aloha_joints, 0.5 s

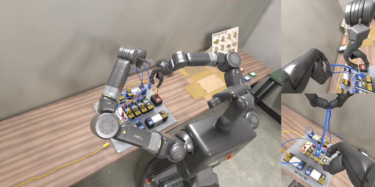R joints 122 9 -90 90 100 -72 75, 415 128 1140, -27 20 -94, 94 28 -21, 31, tips 15 24 125, 24 69 126, 6 70 125, -10 40 66, -21 39 60. L joints -36 122 74 96 124 -60 -5, 473 209 1268, 21 -21 -96, -68 68 -29, 0, tips 17 -38 107, 19 -52 108, 7 -45 63, -10 -43 56, -22 -42 51. Torso joints 274. Base. Camera -169 534 1863, 57 -31 -76, -37 -92 10
[-0.635, 2.128, 1.285, 1.672, 2.160, -1.048, -0.087, 0.00, 0.017, -0.038, 0.107, 0.019, -0.052, 0.108, 0.007, -0.045, 0.063, -0.010, -0.043, 0.056, -0.022, -0.042, 0.051, 2.136, 0.152, -1.578, 1.567, 1.751, -1.251, 1.301, 0.32, 0.015, 0.024, 0.125, 0.024, 0.069, 0.126, 0.006, 0.070, 0.125, -0.010, 0.040, 0.066, -0.021, 0.039, 0.060, 0.274, 0.000, 0.000, 0.000]

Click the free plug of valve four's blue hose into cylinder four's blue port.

[-0.635, 2.128, 1.285, 1.673, 2.160, -1.048, -0.087, 0.00, 0.018, -0.047, 0.102, 0.020, -0.044, 0.103, 0.007, -0.044, 0.063, -0.011, -0.042, 0.056, -0.021, -0.041, 0.052, 2.136, 0.152, -1.578, 1.566, 1.751, -1.251, 1.300, 0.32, 0.015, 0.024, 0.125, 0.024, 0.069, 0.126, 0.006, 0.069, 0.126, -0.010, 0.041, 0.066, -0.021, 0.039, 0.060, 0.274, 0.000, 0.000, 0.000]
